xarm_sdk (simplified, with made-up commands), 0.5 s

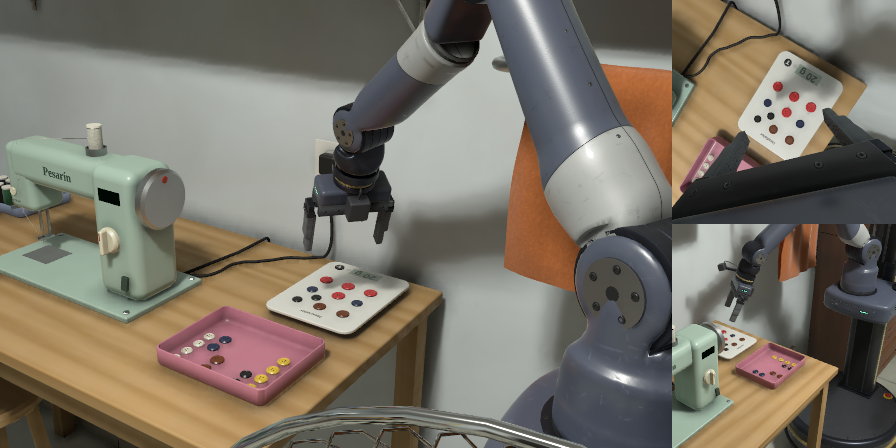R 558 -263 136, 27 -25 -93, -66 -75 0, 107. Camera -18 681 600, 49 -79 -37, -84 -54 2
arm.set_servo_cartesian([558.0, -263.4, 135.6, 179.7, -21.7, -41.5])
arm.set_gripper_position(830)

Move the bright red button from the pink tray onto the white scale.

arm.set_servo_cartesian([556.8, -262.3, 138.0, 179.7, -21.6, -41.5])
arm.set_gripper_position(850)
